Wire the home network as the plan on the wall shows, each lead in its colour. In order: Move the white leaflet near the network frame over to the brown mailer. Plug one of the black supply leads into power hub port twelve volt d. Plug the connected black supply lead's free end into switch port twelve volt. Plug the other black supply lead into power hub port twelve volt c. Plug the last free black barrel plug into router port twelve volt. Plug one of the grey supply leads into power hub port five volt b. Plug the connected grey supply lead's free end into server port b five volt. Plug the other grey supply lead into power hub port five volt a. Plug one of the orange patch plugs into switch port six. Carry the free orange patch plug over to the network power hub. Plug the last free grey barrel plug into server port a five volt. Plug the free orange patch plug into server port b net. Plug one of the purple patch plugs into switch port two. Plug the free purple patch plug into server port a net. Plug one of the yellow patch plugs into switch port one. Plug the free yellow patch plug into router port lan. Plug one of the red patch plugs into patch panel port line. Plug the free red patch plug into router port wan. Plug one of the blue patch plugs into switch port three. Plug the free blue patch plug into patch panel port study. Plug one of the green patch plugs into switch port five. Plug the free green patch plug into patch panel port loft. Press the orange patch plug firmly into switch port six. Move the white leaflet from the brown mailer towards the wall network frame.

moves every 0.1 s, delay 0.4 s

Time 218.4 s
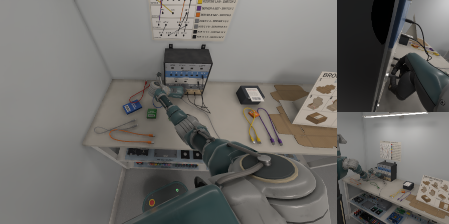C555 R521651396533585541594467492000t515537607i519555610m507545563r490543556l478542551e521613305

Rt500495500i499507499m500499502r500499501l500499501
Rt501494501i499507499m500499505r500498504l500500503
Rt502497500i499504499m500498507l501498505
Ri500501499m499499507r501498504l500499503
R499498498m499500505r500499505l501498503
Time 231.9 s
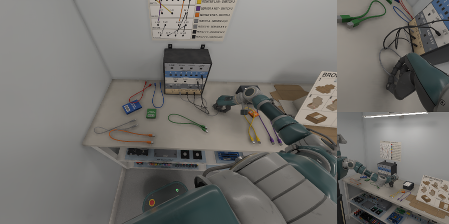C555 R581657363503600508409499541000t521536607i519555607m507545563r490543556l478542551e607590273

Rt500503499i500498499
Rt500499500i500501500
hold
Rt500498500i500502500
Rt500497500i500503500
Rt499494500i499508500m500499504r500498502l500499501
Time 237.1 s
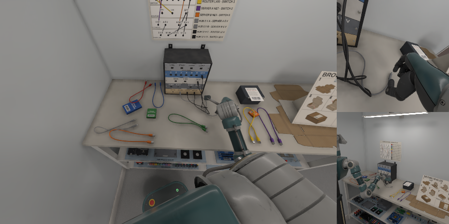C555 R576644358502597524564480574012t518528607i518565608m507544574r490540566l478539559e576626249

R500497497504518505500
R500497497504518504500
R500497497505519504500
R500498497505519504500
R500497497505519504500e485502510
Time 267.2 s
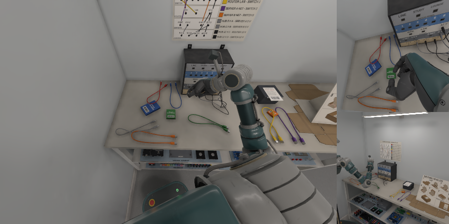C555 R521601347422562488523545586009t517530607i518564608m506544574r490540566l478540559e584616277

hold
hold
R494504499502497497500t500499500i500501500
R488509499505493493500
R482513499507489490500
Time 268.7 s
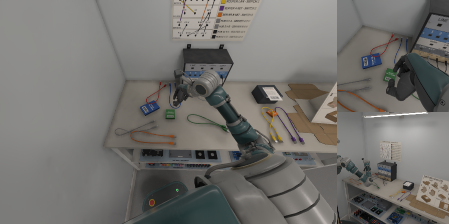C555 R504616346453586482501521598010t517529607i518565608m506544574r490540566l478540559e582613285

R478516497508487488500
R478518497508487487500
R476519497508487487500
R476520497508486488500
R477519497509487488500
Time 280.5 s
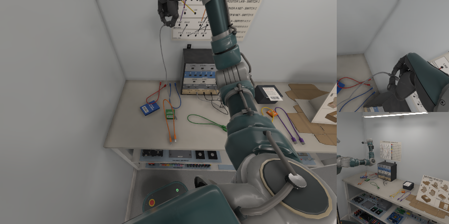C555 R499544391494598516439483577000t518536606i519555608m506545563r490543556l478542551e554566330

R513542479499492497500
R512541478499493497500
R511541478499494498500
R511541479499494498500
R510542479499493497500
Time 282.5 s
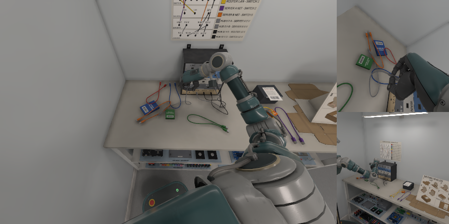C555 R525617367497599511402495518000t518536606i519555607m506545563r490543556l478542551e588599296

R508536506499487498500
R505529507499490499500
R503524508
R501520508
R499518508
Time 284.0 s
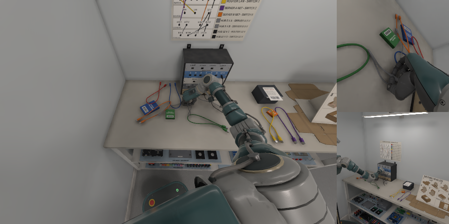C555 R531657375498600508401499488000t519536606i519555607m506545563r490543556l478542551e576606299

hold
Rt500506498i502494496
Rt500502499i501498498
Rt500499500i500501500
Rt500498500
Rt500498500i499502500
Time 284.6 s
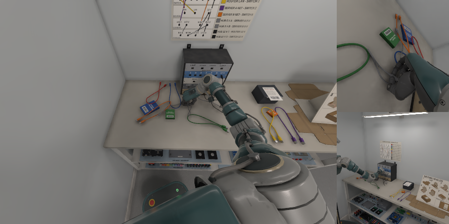C555 R531657375499600508401500488000t519536606i519555607m506545563r490543556l478542551e576606299

Rt500497500i499503500
Rt500495501i499506500m500500501r500500501l500500501
Rt499494500i499508500m500499505r500498504l500498504
Rt499497500m500500506r500499503l500499503
Rm500500506r500498506l501498505
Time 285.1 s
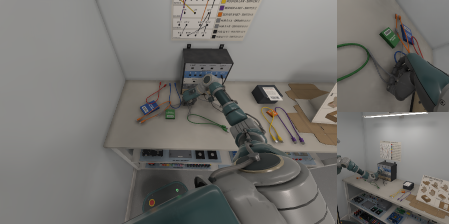C555 R531657375499600508401499488002t518534606i519556607m506545563r490543556l478542551e576606299

R499498499m500500506l501500503
R499491499r500500504l500501503
R500481499r500500502l500500502
R500475499m500500501r500500502
R500475498r500500502
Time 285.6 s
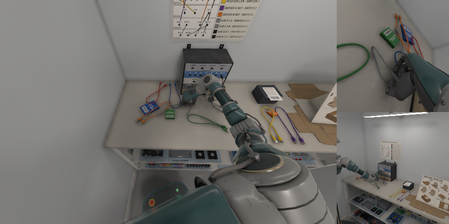C555 R531657375499600508401500488012t518528607i518565607m506544569r490541560l478540555e576606299

R499483499m500500501l501500501
hold
Rl501499501
hold
hold
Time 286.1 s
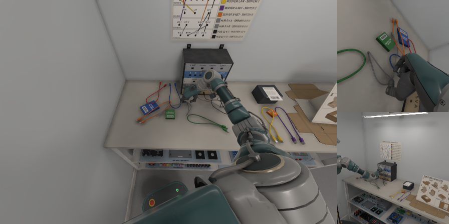C555 R531649375499600508401500488012t517528607i517566607m506544574r490540565l478540559e578604300

R499499498500505500500t500501500
R499498498499510500500
R500497497499515500500
R499497497498517500500
R499497497498519501500
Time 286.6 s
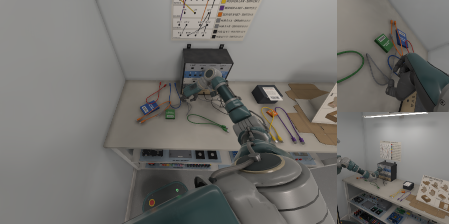C555 R531647375499600508401499489012t517528607i517566607m506544574r490540566l479539560e578604300

R499498497498520501500
R499498497498520501500
R499497497498519501500
R499497497498519501500
R499497497498519501500
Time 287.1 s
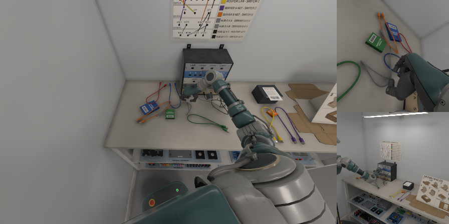C555 R530646374500600505401499517011t518529607i517566607m506544574r490540566l479539560e581606295

R499497497498520502500
R499497497499520502500
R499498497499519502500
R499497497499519502500
R499498497499519502500e496510489
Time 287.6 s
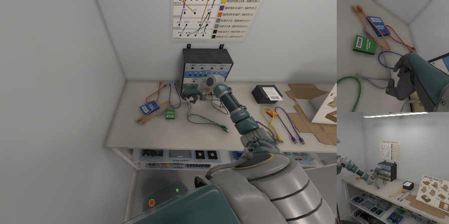C555 R530645373499600501413499550011t518529607i517566607m506544574r490540566l479539560e584608289

R499497497499520502500
R499498496499520502500
R499497497499519502500
R499498497499519502500
R499497497499519502500
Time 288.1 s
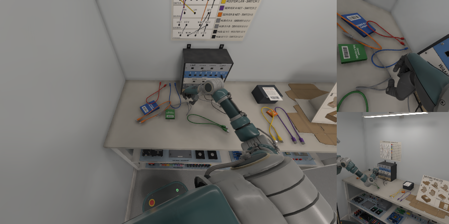C555 R530644372495600500435497576011t518529607i517566607m506544574r490540566l479539560e585611283

R500498496500520502500
R500498496500520502500
R499498497500519502500
R499497498500519502500
R500498497500519503500
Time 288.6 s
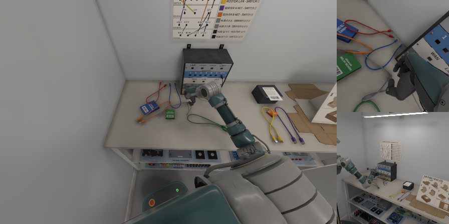C555 R529643371491600500465497594011t518529607i517566607m506544574r490540566l479539560e581617279

R500498496501519503500
R501498496500519503500
R500498496500519504500
R501498497500519505500
R501498496501519505500
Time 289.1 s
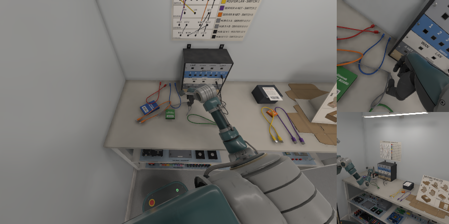C555 R530642370487599504500496600011t518529607i517566607m506544574r490540566l479539560e574623275

R501497496502519505500
R501498496502519505500
R501499496501519504500
R501498497502519504500
R501498497503518504500
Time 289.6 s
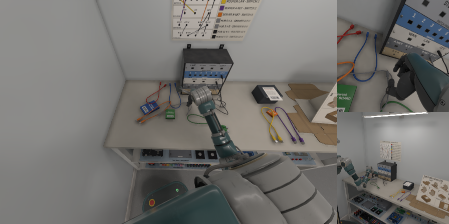C555 R530641369481598510533497594011t518529607i517566607m506544574r490540566l479539560e565628272

R501498496503518504500
R501498496503519504500
R501498496503519504500e486502498
R501498496504519504500e496500501
R501499496504519503500e502499503
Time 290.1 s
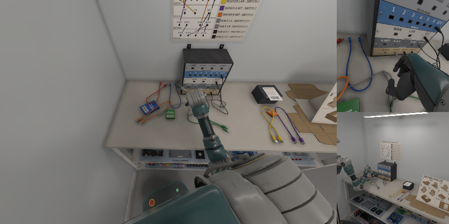C555 R531640369478595521563497578011t518529607i517566607m506544574r490540566l479539560e554632269

R501499496504519503500e501499504
R500499497504519503500e495500503
R500500497505518503500e496500505
R499500497505518502500e495500506
R500500497505519501500
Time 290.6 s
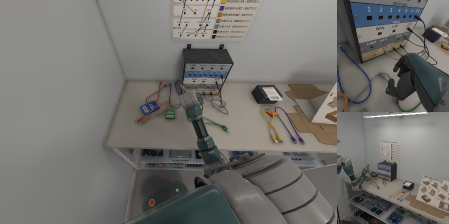C555 R532640368481592534585499552011t518529607i517566607m506544574r490540566l479539560e549633268

R499502497505519502500
R499510497504513501500e488501498
R500518498502507500500e503500497
R501521498e514499499
R501518499e512499499
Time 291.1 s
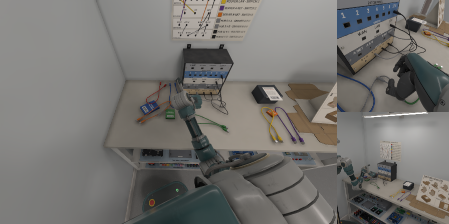C555 R533640367490588547598499521011t518529607i517566607m506544574r490540566l479539560e545633270

R500511498e506500499
Re502500499
hold
hold
R496502507502499501500
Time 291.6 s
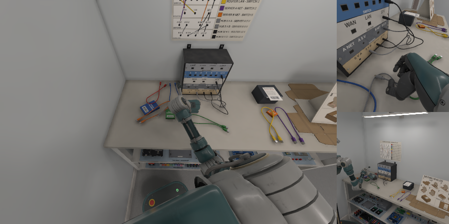C555 R533648367495587550599500512011t518529607i517566607m506544574r490540566l479539560e546633269

R492505515503498501500
R488508521504497501500
R487510522504496500500
R492510516503497500500
R498510507
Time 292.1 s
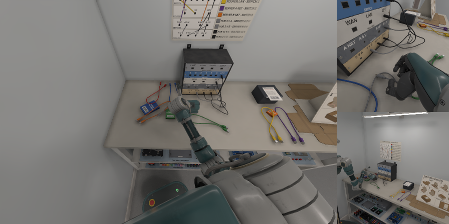C555 R532649369493586551599500513011t518529607i517566607m506544574r490540566l479539560e546633269

R503508501
R504507499
R504506499
R503507500
R502506500
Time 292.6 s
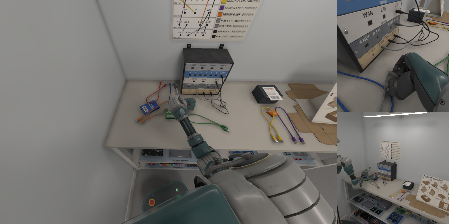C555 R528654377491584554599500517011t518529607i517566607m506544574r490540566l479539560e544632273

R501505499i500500501
R500505499
R500505499
Ri499501503e505499500
hold
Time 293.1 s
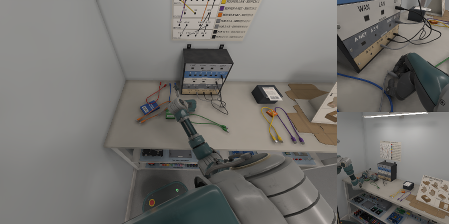C555 R530657377491583555599500517010t518529607i518565606m506544574r490540566l479539560e544633273

hold
hold
R497503498i499503503
R496501498t500503500i500499502
Rt500505500i500496501
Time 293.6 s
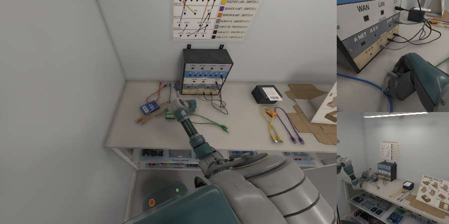C555 R531658378491583555599499517010t518529607i518563607m506544574r490540566l479539560e546632273

R497502499
Rt500503499i500500499
hold
Rt500501500
Rt500502500
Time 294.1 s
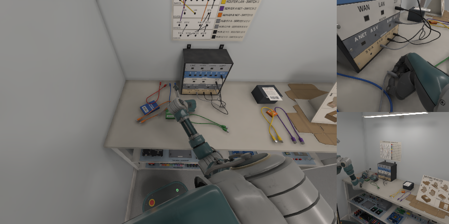C555 R530657377491584554599499517006t518533607i518562608m506544574r490540566l479539560e545632273

hold
Rt500502500
hold
hold
Rt500501500
hold
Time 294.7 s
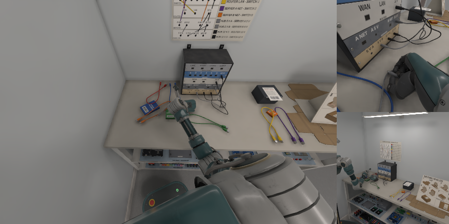C555 R530658377491584554599500517002t518537606i518563607m506544574r490540566l479539560e545632273

Rt500501500
Rt500501500
hold
Rt500501500
hold
Rt500496500
Rt500499499i500498500m500500499r500500499l500501499
Rt500502498i500496499m500500497r500500497l500500497
Rt500503498l501500497
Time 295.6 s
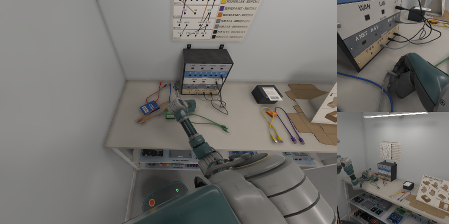C555 R530658377491584554599500517000t518539607i518563607m506544574r490540566l479539560e545632273

Rm500500497r500500497l501500497
Rt500502499i500497499m500500497r500500497
R499499498m500500497l500500498
R499496498m500500497r500500497l500500498
R499492499m500500497l500501498
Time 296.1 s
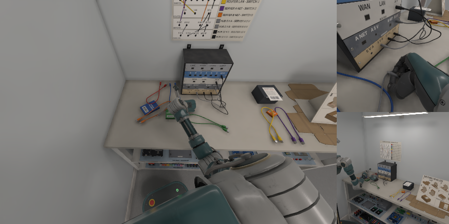C555 R530658377491584554599500517000t518538605i518561607m506544572r490540563l479539557e545632273

R501488501m500500497r500501497l500501498
R503487503501500499500t500502499m500500497l500501498
R505490505500502496500m500500497r500501498
R504494505500504493500i500497499m500501498r500501498l500501499
R503497505500504493500l500501499
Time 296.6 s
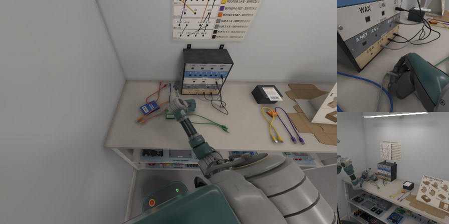C555 R529656377491584554599500517000t518539605i518560607m507544567r490540559l479540553e545632273

R501498503500503494500m500501499r500501499
R501498501500502496500t501503500r500502499
hold
R500499499
Rt500503499
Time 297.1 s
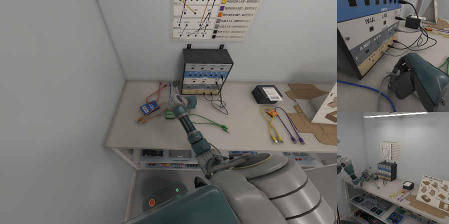C555 R532653380500584554599492513000t517539605i518560607m507545563r490542556l478541551e544631277

Ri500496498
hold
hold
hold
R500499499499501500500
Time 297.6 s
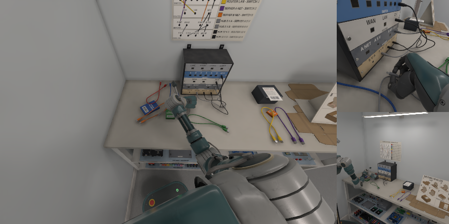C555 R532652380503584554599489511000t517540605i518560607m507545562r490543556l478542551e543631278

R503499501498504495500t501506497i501494497m500500501r499499501
R506499502496507490500t502509495i502491496
R507498500494510486500
R507497496493510486500t501508496i501492496r500501499
R505497495494509488500t501504498i501495498m500500499
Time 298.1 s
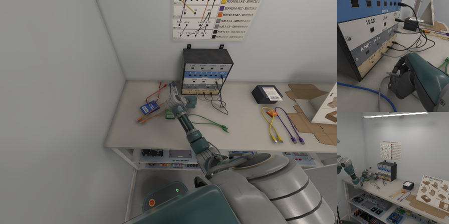C555 R532652380504585553599489510000t517540605i518559607m507545562r490543556l478542551e543631278

R504498496495507491500t501503498i501496498
R502499497
hold
Ri500496498
hold
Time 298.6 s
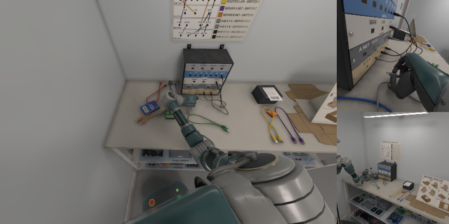C555 R537652379530586542595468497000t517540605i519559608m507545563r490543556l478542551e538628285

hold
hold
hold
hold
hold
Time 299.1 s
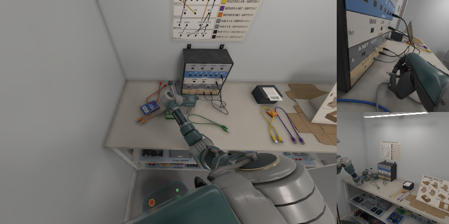C555 R538652379533586540594466496000t518539605i518559607m507545562r490543556l478542551e536627287

R499499503501500500500
R498499508502499500500
R497499512503498500500
R496498514504498500500
R496498515504498499500
R496498515503498500500
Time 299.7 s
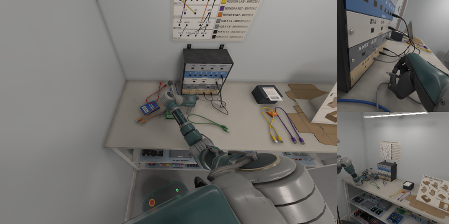C555 R538652379533585540594466496000t518539605i518559607m507545562r490543556l478542551e536627287

R497499512503498500500
R498498509
R499499504502499500500
hold
hold
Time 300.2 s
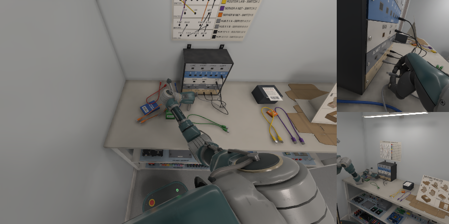C555 R536651387532583546594466497000t518539605i518559607m507545562r490543556l478542551e534625291

hold
R499499499
hold
hold
hold
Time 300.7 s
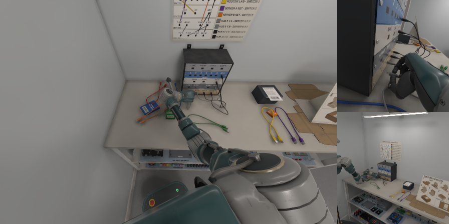C555 R536651390531582549594466498000t518539605i518559607m507545562r490543556l478542551e534624292

hold
R499499504
R499498509500499500500
R499498509
R500499506
